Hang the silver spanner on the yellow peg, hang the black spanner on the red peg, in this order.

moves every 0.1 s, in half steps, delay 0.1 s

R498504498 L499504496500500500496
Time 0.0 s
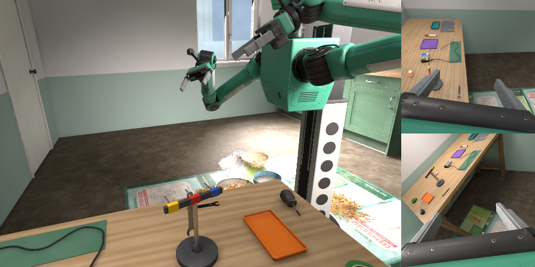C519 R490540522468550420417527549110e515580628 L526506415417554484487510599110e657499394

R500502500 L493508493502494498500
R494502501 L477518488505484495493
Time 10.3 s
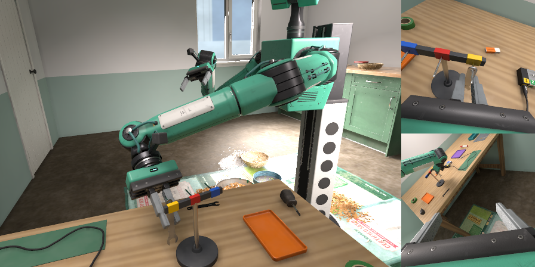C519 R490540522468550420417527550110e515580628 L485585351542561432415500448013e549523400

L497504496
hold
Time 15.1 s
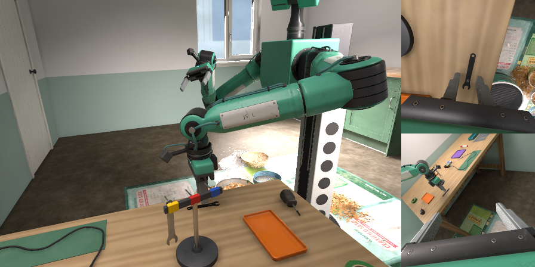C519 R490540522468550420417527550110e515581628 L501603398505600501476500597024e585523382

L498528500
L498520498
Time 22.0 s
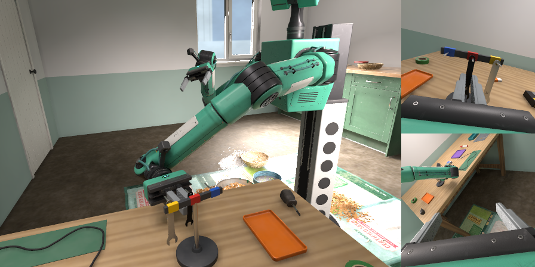C519 R490540522468550420417527550110e515581628 L494582360554502416416499446011e537526410

hold
hold
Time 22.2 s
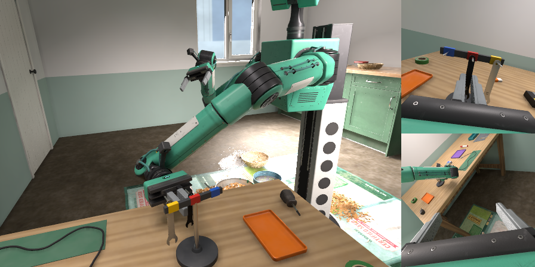C519 R490540522468550420417527550110e515581628 L494582360554502416416499446011e537526410

hold
L498504498500500500517
hold
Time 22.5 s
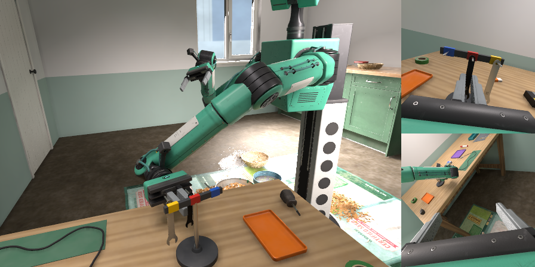C519 R490540522468550420417527550110e515581628 L494582360554502416416499446014e537526410

hold
hold
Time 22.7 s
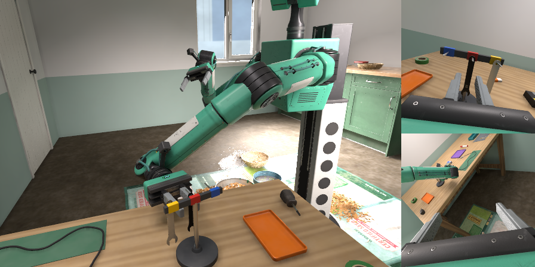C519 R490540522468550420417527550110e515581628 L494582360554502416416499446028e537526410

L496506501502500500500
L490508512507500503500
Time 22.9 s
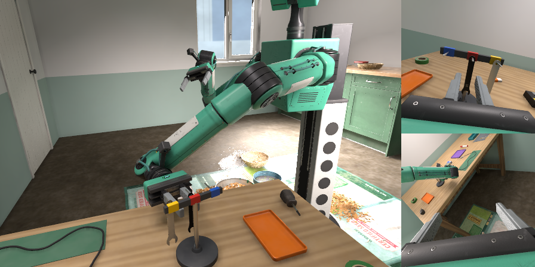C519 R490540522468550420417527550110e515581628 L494582360554503416416499446028e537526410

L480508526514500508500
L474506535518500511500
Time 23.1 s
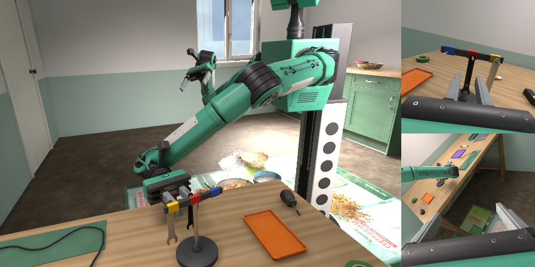C519 R490540522468550420417527550110e515581628 L492583363554508416416500446028e537526410

L472502538521502512500e494470503
L474490537523502514500
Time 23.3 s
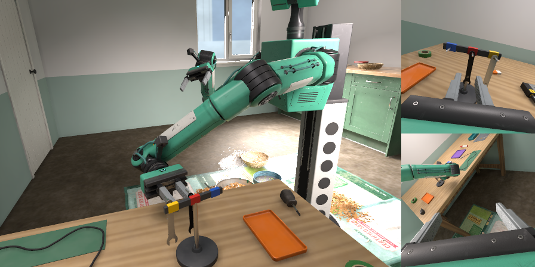C519 R490540522468550420417527550110e515580628 L489583367553516417415500447028e537523411

L474476535523502514500
L476464533523502514500
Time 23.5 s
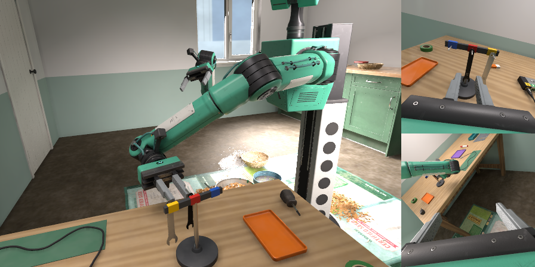C519 R490540522468550420417527550110e515580628 L487580371551526418415500447028e538519410

L477460531523502514500
L482466524519500513500
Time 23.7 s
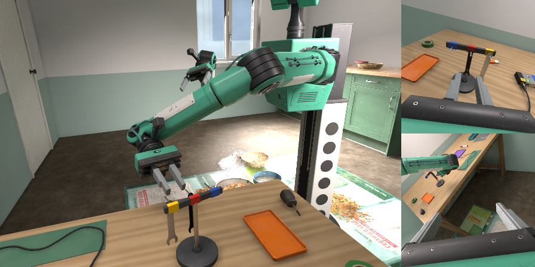C519 R490540522468550420417527550110e515580628 L484575375548535420415500448028e539515408

L487480517514500508500
L491492508
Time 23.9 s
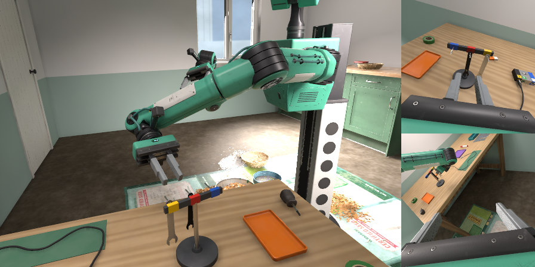C519 R490540522468550420417527550110e515580628 L483572377547541422415499448028e540513407

hold
hold
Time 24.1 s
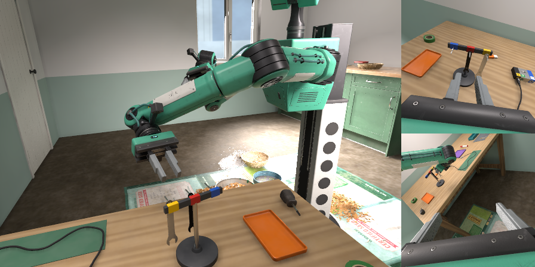C519 R490540522468550420417527550110e515580628 L483572377547542422414500448028e540512407

hold
hold
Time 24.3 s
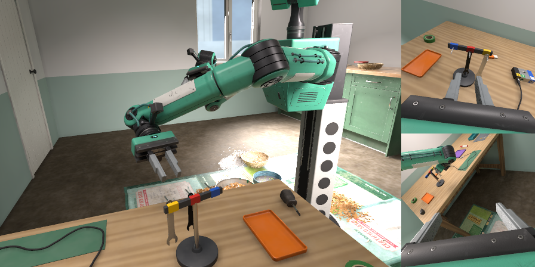C519 R490540522468550420417527550110e515580628 L483572377547542422415500448028e540512407

hold
hold
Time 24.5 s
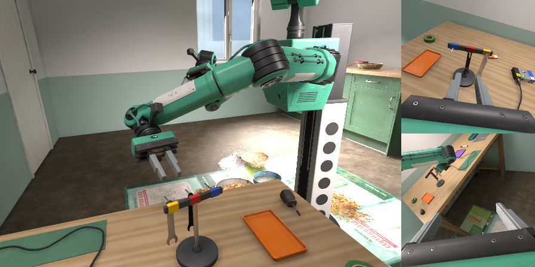C519 R490540522468550420417527550110e515580628 L483572377547542422415500448028e540512407

hold
hold
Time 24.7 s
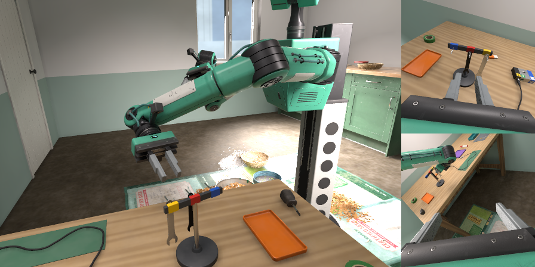C519 R490540522468550420417527550110e515580628 L483572377547542422415500448028e540512407

hold
hold
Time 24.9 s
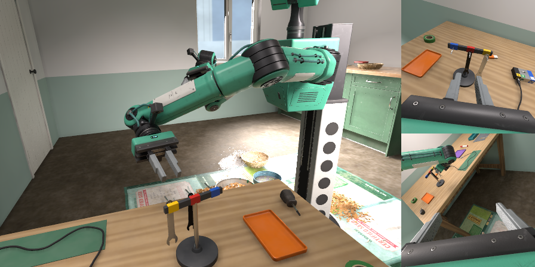C519 R490540522468550420417527550110e515580628 L483572377547542422415500448028e540512407

hold
hold
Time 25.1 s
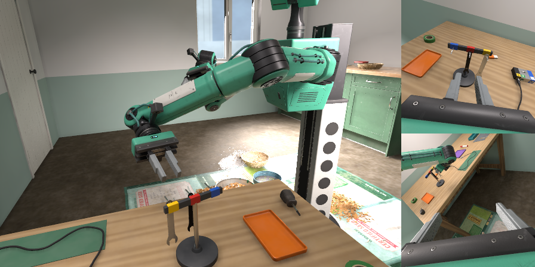C519 R490540522468550420417527550110e515580628 L483572377547542422415500448028e540512407

hold
hold
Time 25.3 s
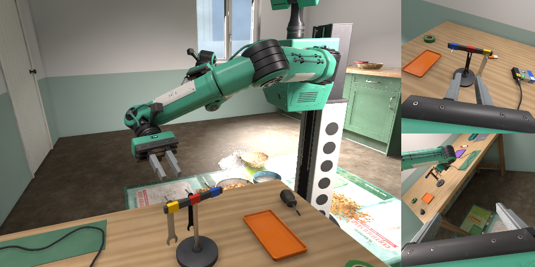C519 R490540522468550420417527550110e515580628 L483572377547542422415500448028e540512407

hold
hold
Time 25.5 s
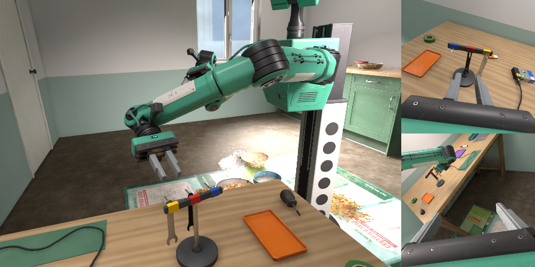C519 R490540522468550420417527550110e515580628 L483572377547542422415500448028e540512407

hold
hold
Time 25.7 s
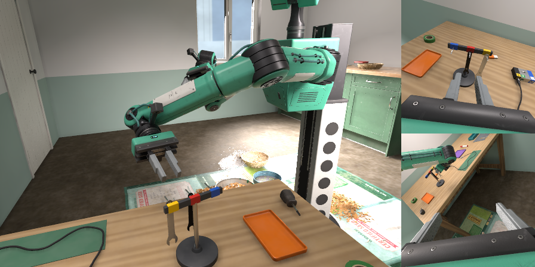C519 R490540522468550420417527550110e515580628 L483572377547542422415500448028e540512407

hold
hold
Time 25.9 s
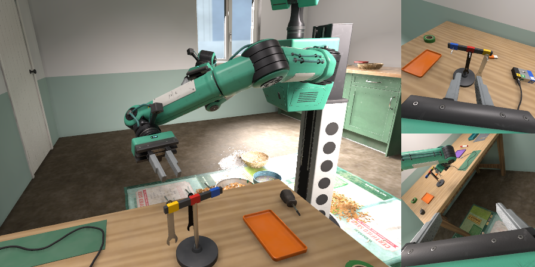C519 R490540522468550420417527550110e515580628 L483572377547542422415500448028e540512407

done
